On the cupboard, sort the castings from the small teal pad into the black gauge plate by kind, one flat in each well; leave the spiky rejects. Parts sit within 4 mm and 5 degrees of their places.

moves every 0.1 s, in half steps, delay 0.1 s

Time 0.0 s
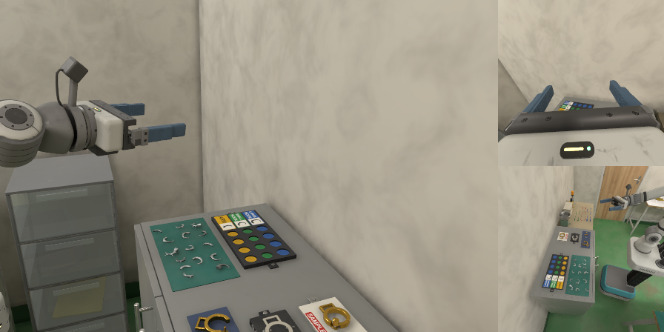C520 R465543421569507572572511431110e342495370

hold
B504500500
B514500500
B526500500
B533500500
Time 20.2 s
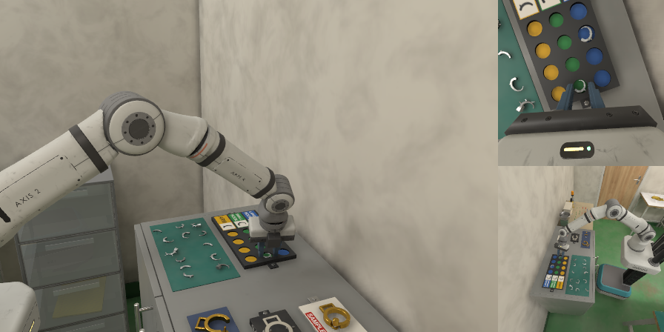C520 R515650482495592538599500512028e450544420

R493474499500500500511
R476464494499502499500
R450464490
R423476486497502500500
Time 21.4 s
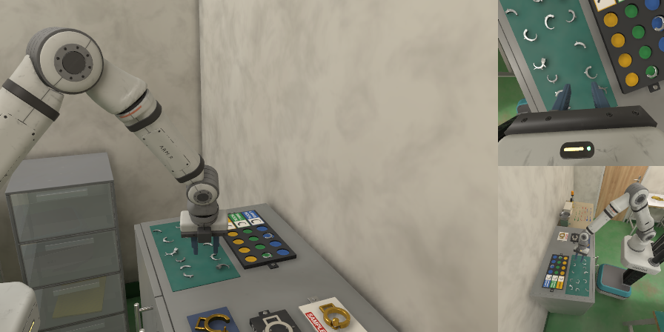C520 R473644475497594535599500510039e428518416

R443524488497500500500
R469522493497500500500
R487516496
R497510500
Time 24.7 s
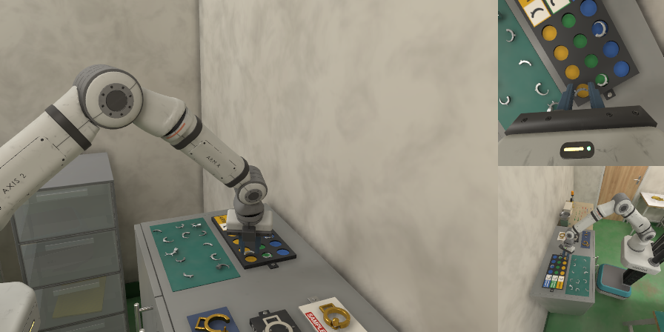C520 R504647481501594533600500495027e442534420

hold
hold
hold
R499504499
R499508499
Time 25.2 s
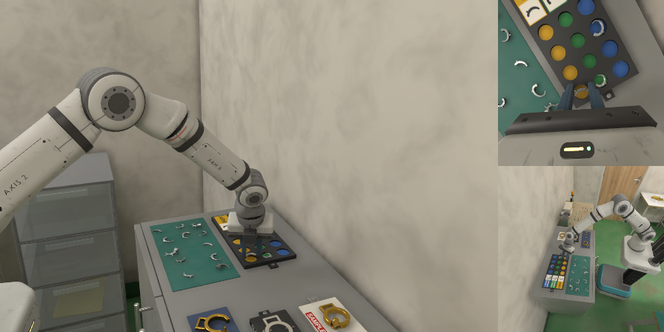C520 R505648481502594534600500494027e442534420

R499510499
R500508500500500500507
hold
hold
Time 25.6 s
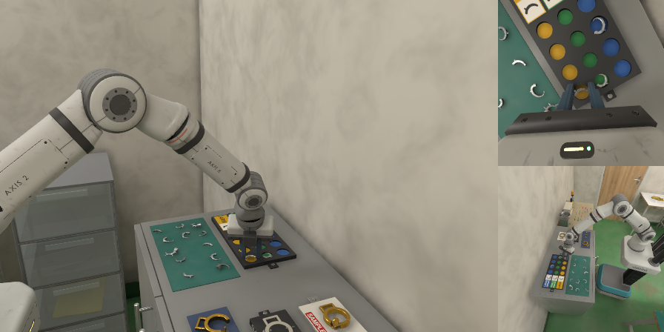C520 R504650481502594534600500494027e443535421

hold
R497500500
R497488500
R496474499499500501506
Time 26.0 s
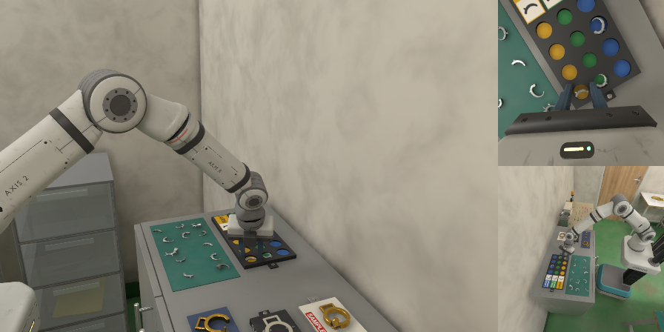C520 R504650481502594534600500494034e443535421

R478464491500506500500
R455464481500512500500
R429476468500518500500
R415490460500522500500
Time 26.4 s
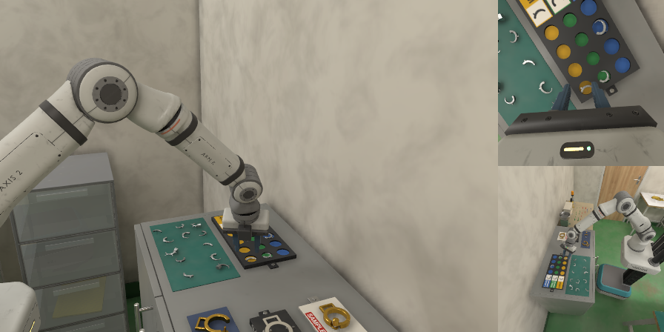C520 R500644479503594533600500490040e438529419

R407500456500524500500
R407502456500524500500
R410508459499524501500
R416516461499522501500
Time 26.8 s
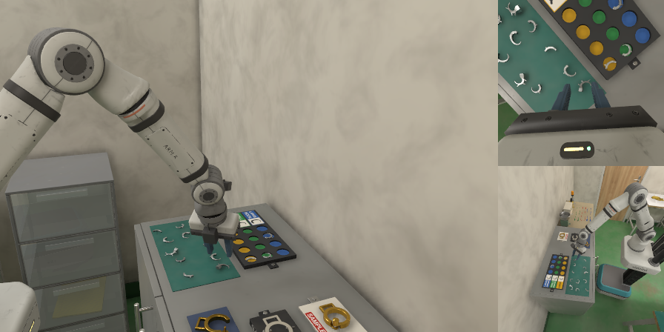C520 R482643471509594533597500474040e427517414

R432522468499518501500
R448524474500512500500
R471522484500506500500
R487518494
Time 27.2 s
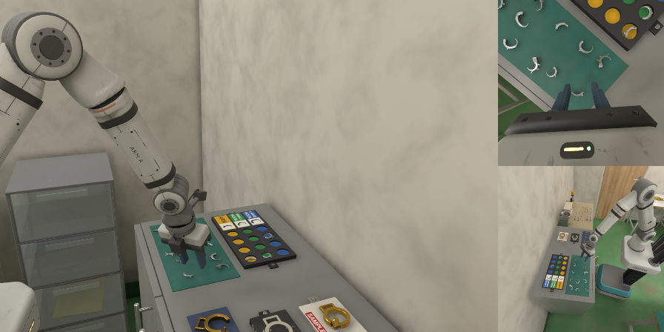C520 R468646465513594531592500462040e421513413

hold
hold
hold
R499510501499502501497
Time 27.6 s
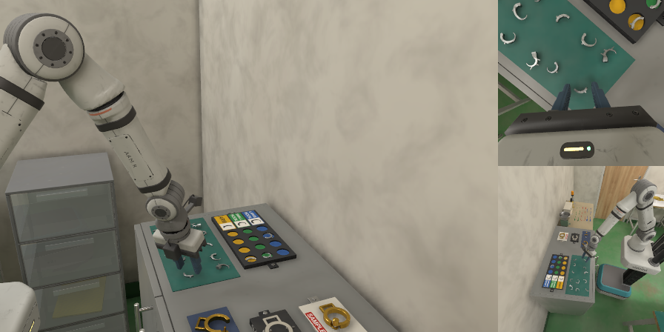C520 R466649464513594531592500461040e421513414

R499518501
R499522501
R500516500
R499510499
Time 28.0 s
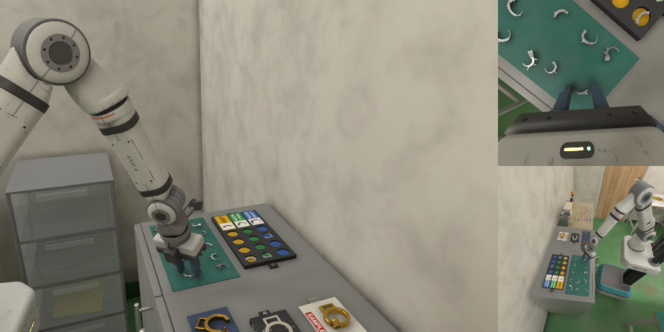C520 R466652464513594530592500460037e422515416

hold
R500506500500500500490
hold
hold
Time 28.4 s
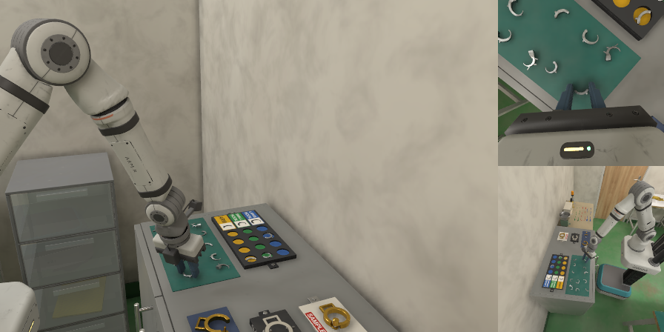C520 R466652464513594531592501460029e423515416

hold
R501498499
R500486500
R510470509
